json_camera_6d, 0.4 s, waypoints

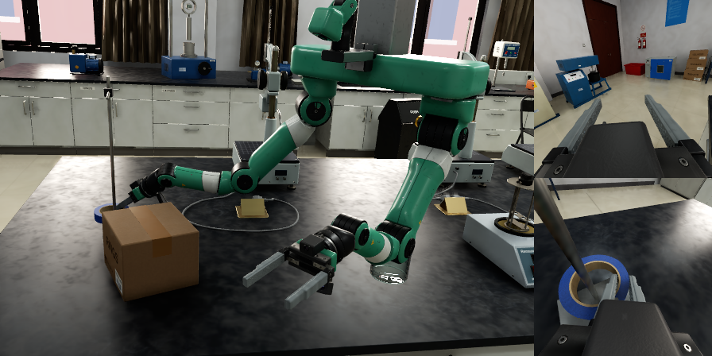R -493 96 1618, -76 43 48, 39 -30 87, 20. L 5 185 795, -65 32 -68, -76 -25 60, 80. Base. Camera 711, 6 -94 -33
{"right": {"position": [-0.493, 0.096, 1.618], "rotation": [-0.520, -0.852, -0.060, 0.386, -0.297, 0.873], "gripper": 0.020}, "left": {"position": [0.005, 0.185, 0.795], "rotation": [-0.020, -0.913, -0.408, -0.756, -0.254, 0.604], "gripper": 0.080}, "base": [0.000, 0.000, 0.000]}

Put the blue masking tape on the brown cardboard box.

{"right": {"position": [-0.454, -0.062, 1.553], "rotation": [-0.375, -0.926, -0.034, 0.607, -0.273, 0.746], "gripper": 0.000}, "left": {"position": [0.005, 0.185, 0.795], "rotation": [-0.020, -0.913, -0.408, -0.755, -0.254, 0.604], "gripper": 0.080}, "base": [0.000, 0.000, 0.000]}
